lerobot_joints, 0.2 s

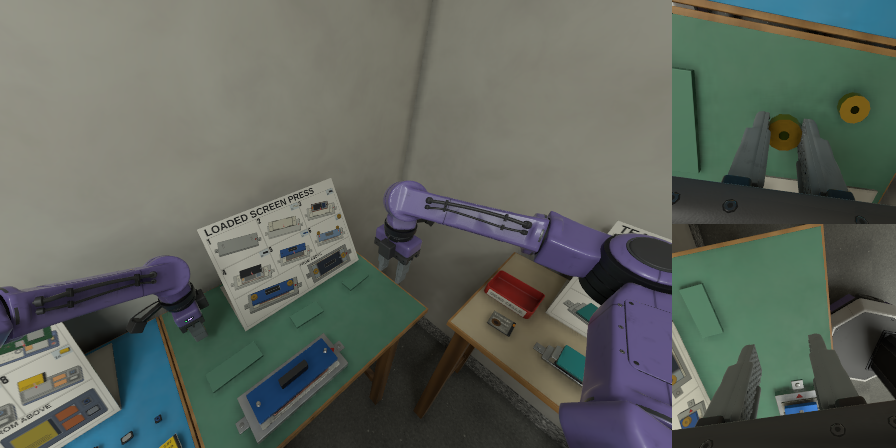R joints 107 60 74 101 -49 -106 -39, 510 -291 175, 0 0 -100, -93 -37 0, 44. L joints 112 25 38 81 -41 -65 -14, 573 200 52, 0 0 -100, 93 37 1, 27. Torso joints 740. Base. Camera 133 -26 668, 75 -24 -62, -30 -95 0
{"right_j1.pos": 106.8, "right_j2.pos": 59.9, "right_j3.pos": 74.0, "right_j4.pos": 101.2, "right_j5.pos": -48.7, "right_j6.pos": -105.7, "right_j7.pos": -38.6, "right_grip.pos": 46, "left_j1.pos": 112.5, "left_j2.pos": 24.7, "left_j3.pos": 38.5, "left_j4.pos": 81.4, "left_j5.pos": -40.7, "left_j6.pos": -65.0, "left_j7.pos": -13.6, "left_grip.pos": 29, "t1.pos": 739.6, "forward.pos": 0.0, "left.pos": 0.0, "turn_left.pos": 0.0}

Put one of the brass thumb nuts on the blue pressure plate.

{"right_j1.pos": 107.0, "right_j2.pos": 60.0, "right_j3.pos": 74.0, "right_j4.pos": 101.5, "right_j5.pos": -48.7, "right_j6.pos": -105.8, "right_j7.pos": -38.5, "right_grip.pos": 46, "left_j1.pos": 122.3, "left_j2.pos": 27.5, "left_j3.pos": 36.2, "left_j4.pos": 95.5, "left_j5.pos": -41.9, "left_j6.pos": -63.9, "left_j7.pos": -6.4, "left_grip.pos": 20, "t1.pos": 739.5, "forward.pos": -0.1, "left.pos": 0.0, "turn_left.pos": 0.0}
